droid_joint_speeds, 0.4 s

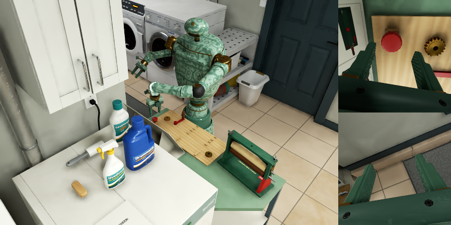R joints -51 19 50 127 -129 46 -29, 240 -531 875, 74 -16 -65, -21 -98 1, 62. L joints 86 11 -91 79 -132 102 -66, 505 16 906, 1 0 -100, -97 23 -1, 56. Torso joints 327. Base. Camera 1540 1156 2098, -57 -55 -61, -70 71 1

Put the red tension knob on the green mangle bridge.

[0.00, 0.00, 0.00, 0.00, 0.00, 0.00, 0.00, 0.44, -0.12, -0.04, -0.03, -0.14, -0.03, -0.13, -0.01, 0.49, 0.000, 0.000, 0.000, 0.000]
